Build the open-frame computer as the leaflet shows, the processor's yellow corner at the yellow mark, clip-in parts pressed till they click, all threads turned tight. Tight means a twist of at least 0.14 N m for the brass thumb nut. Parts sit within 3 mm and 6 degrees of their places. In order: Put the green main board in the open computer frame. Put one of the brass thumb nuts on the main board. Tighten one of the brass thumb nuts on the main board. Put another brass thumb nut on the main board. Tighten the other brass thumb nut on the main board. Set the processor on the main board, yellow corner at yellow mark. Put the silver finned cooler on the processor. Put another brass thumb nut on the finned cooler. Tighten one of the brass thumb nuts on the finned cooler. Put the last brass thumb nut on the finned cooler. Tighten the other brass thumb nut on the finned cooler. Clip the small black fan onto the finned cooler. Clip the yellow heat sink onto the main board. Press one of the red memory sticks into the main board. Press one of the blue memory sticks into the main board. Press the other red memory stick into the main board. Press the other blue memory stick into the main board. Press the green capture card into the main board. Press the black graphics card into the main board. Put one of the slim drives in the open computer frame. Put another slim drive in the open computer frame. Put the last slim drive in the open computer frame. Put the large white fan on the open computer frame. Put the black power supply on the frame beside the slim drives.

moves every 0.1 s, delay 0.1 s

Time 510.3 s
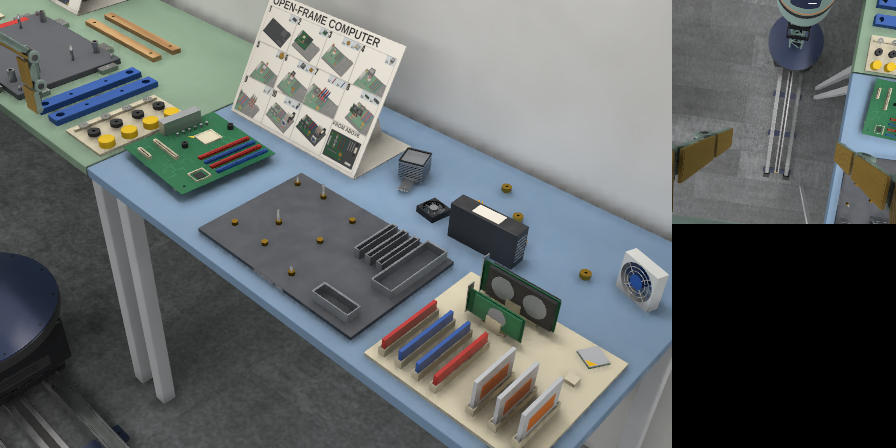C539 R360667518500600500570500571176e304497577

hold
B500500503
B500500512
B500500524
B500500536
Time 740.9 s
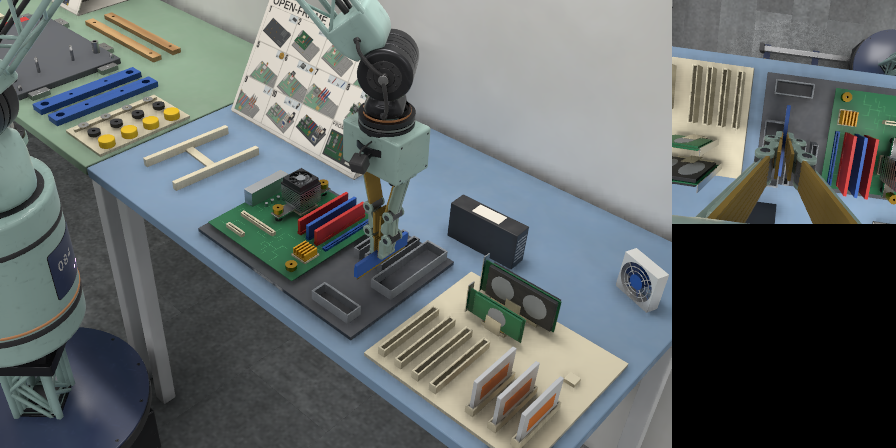C539 R520720516501600499430502571006e437552534

R475503549
R478504542
R482507533
R489508521
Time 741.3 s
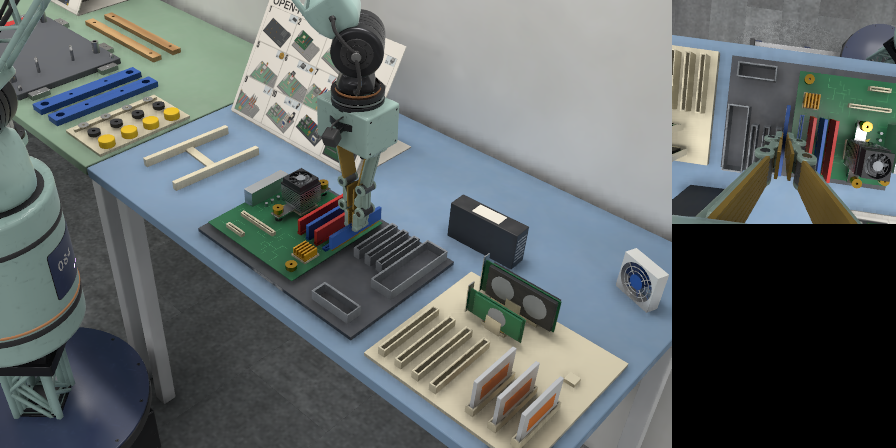C539 R510721536501600498429502571006e432547545

R495506512
R499504505
hold
R500500499
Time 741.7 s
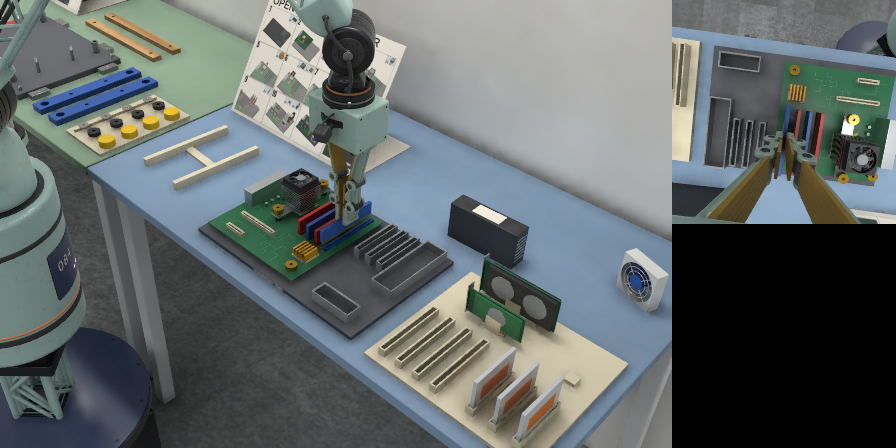C539 R507724542500600500429500571006e433548548

hold
hold
hold
hold
hold
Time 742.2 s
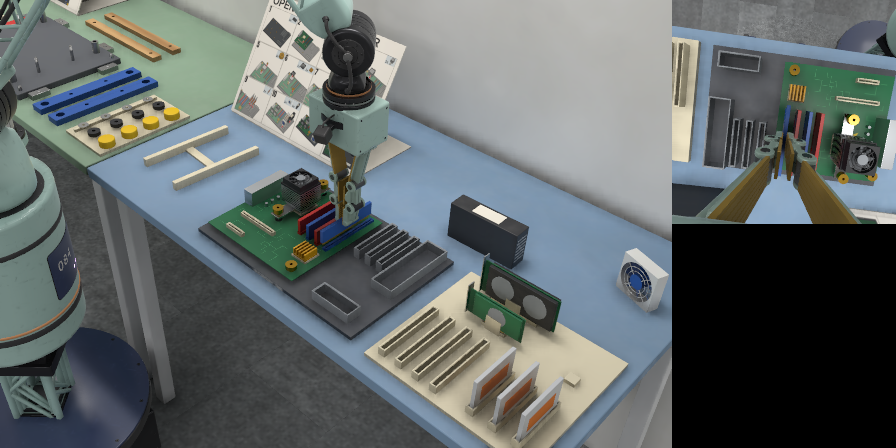C539 R507724542500600500429500571006e433548548

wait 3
R502500502
R503501504
R503504504
R502506502
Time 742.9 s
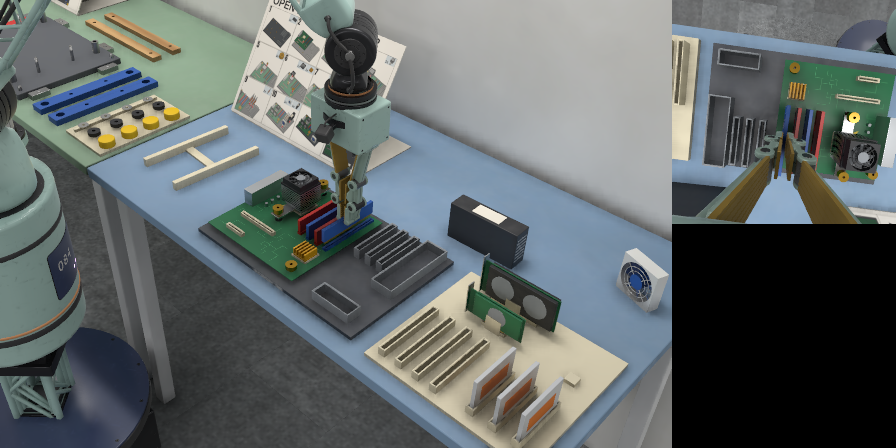C539 R508724543500600500429500571006e433548548

R501507501
R500507500
R500506500
R500504500
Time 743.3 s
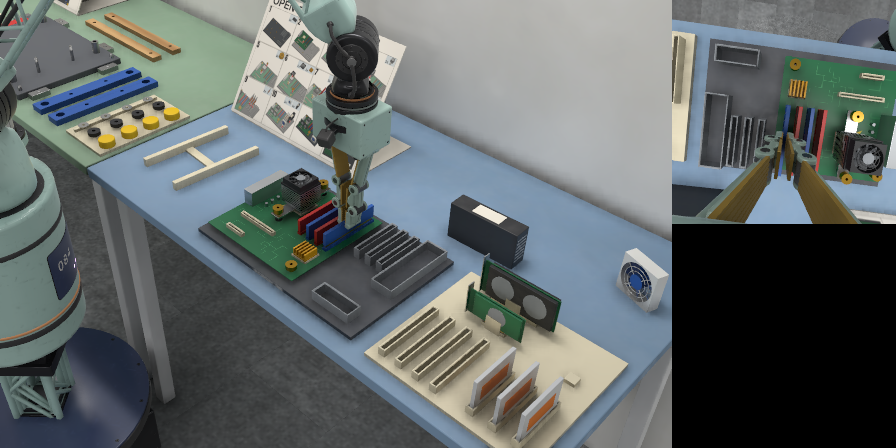C539 R508727543500600500429500571006e435549548

R500502500
R500501500
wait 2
R500503500
R500506500
R500508500
R500511500
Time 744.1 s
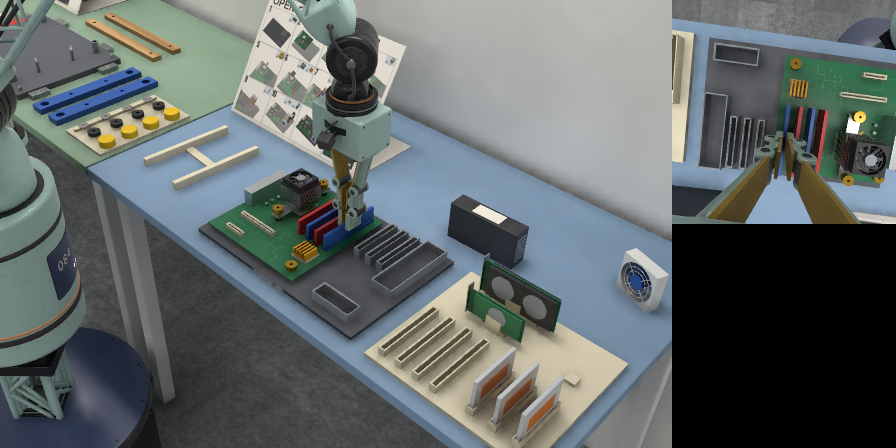C539 R508728543500600500429500571006e436550548

hold
hold
hold
R500506500
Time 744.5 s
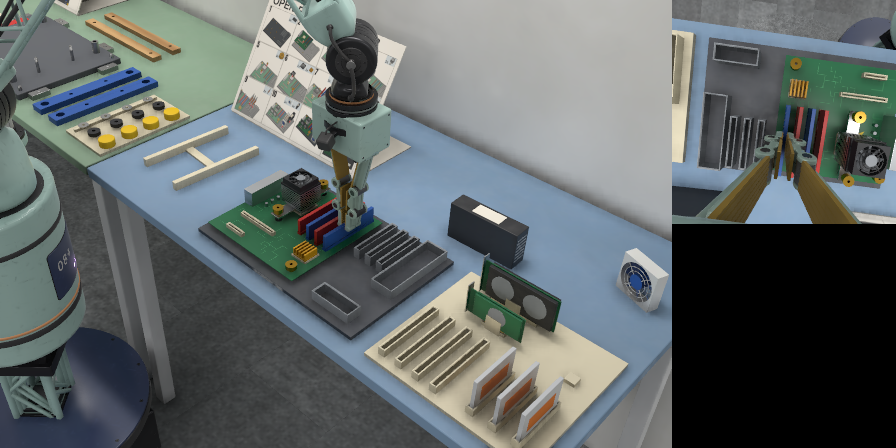C539 R508728543500600500429500571006e436550548

R500502500
R500499500
R500497500
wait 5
R500498500
R500500500500500500510
R501500500500500500506
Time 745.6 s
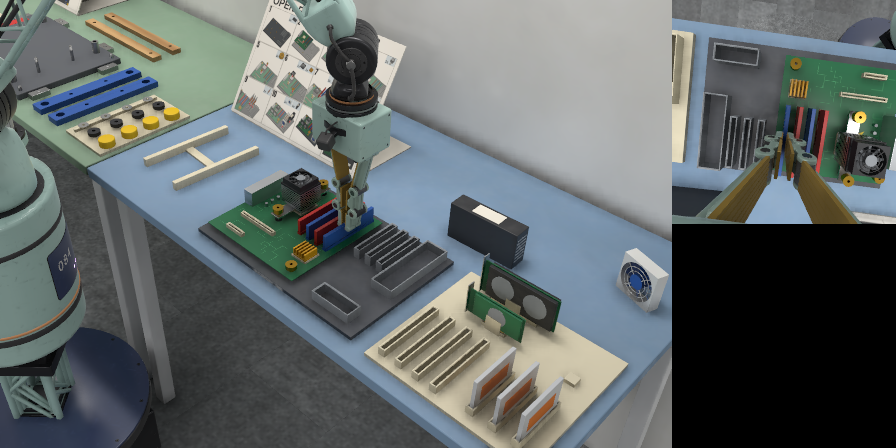C539 R508728543500600500429500571006e436550548

hold
hold
hold
hold
R500497499
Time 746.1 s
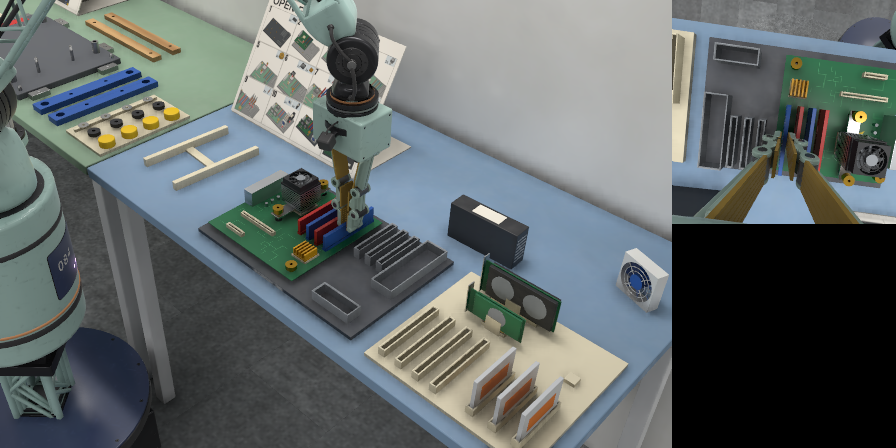C539 R508728543500600500429500571012e436550548

R500492499
R500484499
R502479499500501500500
R508478493500506500500
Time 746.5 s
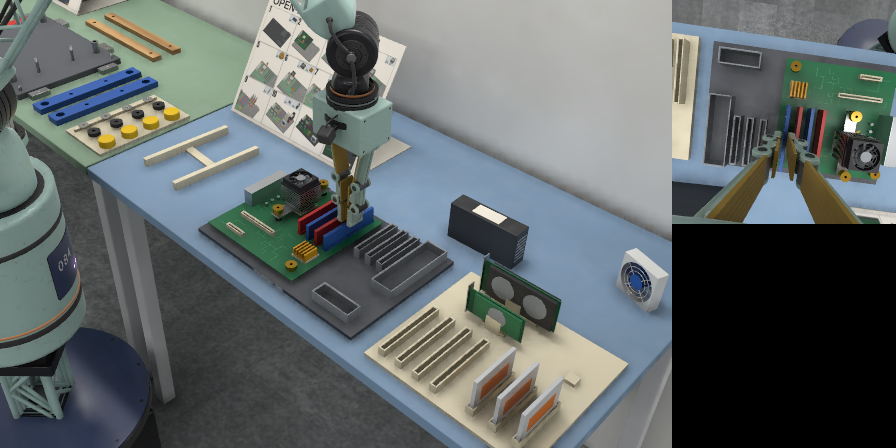C539 R508724543500600500429500571012e434548548

R515481486500511500512
R524487476500518501500
R531493469500523501500
R537499463500527500500
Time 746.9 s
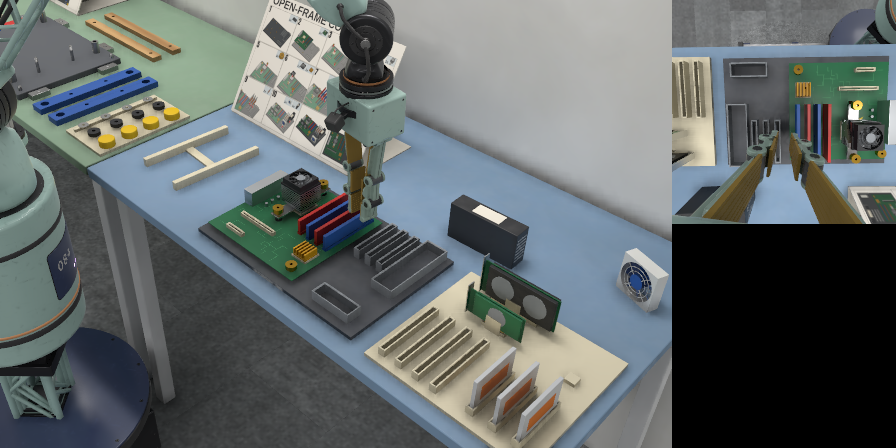C539 R516716536500600500445500583024e432547546

R539500461500529500500
R540500461499529499500
R540501460499529499500
R540500460499530499500
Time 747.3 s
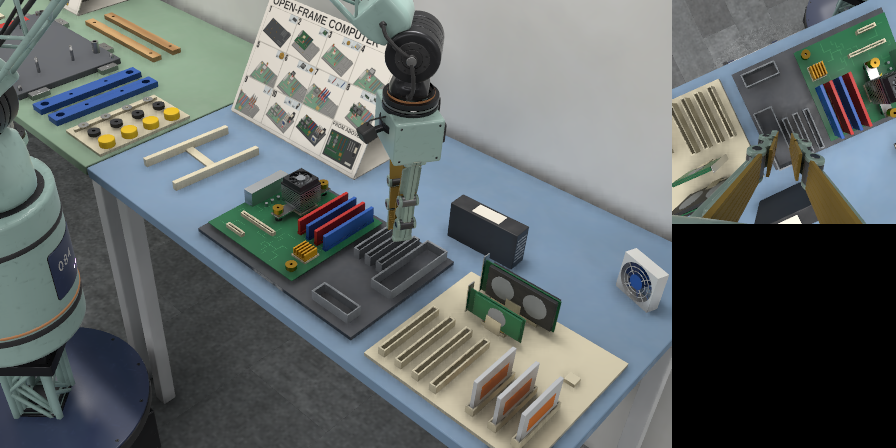C539 R532716520499600501483499598024e441555537

R540501460499530499500
R540501461498529498500
R540501460498529498500
R540501460498530498500
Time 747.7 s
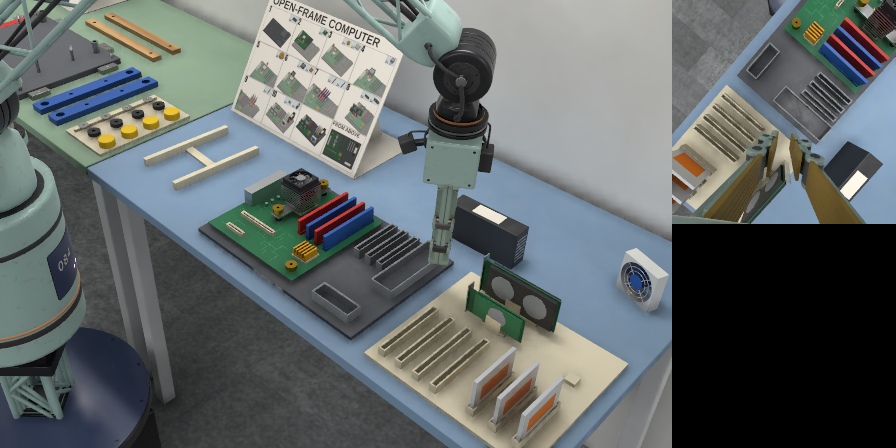C539 R548715504498600501525499597024e451566528

R539501461499529498500
R536501465499526498500
R531501469498523498500
R523501478498517498500
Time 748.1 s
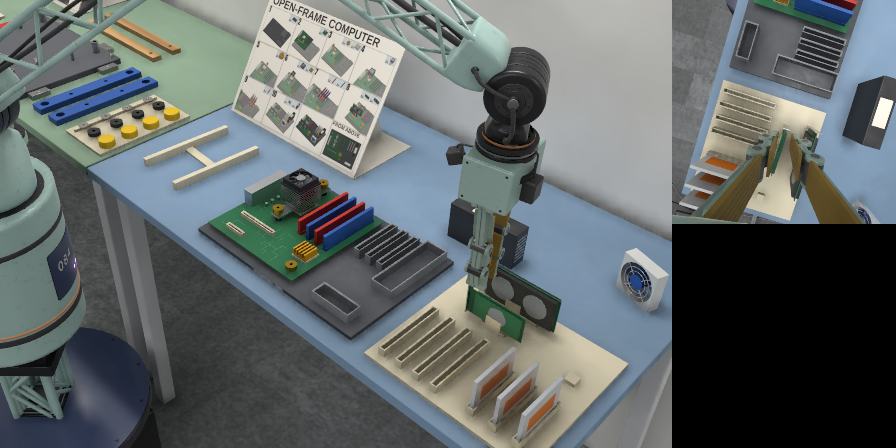C539 R563715489499600502561500579024e461580519

R514501486498510498500
R507501494499504498500
hold
R500500500499500499500
